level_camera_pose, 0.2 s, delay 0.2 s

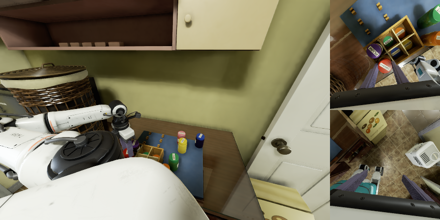R 303 190 -191, 0 100 0, 42 0 -91, 128. L -197 476 406, 0 100 1, 73 0 -68, 49. Base. Head 65 29. Camera 582, 0 48 88, 100 0 0
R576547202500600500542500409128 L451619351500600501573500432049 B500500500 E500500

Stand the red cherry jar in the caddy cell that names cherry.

L451620351500600501573500432068 E499500
